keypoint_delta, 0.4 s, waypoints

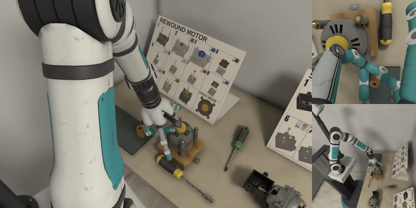R -11 696 534, 22 97 2, -95 22 22, 5, tips 0 -10 134, 97 -31 141, 6 8 133, -6 9 133, -98 -32 141. Base. Camera 817, -4 73 69, 100 6 0

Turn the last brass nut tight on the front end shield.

R500502499494501497506498505t500519481i492502504m489486484r511484484l498500499 B500500500
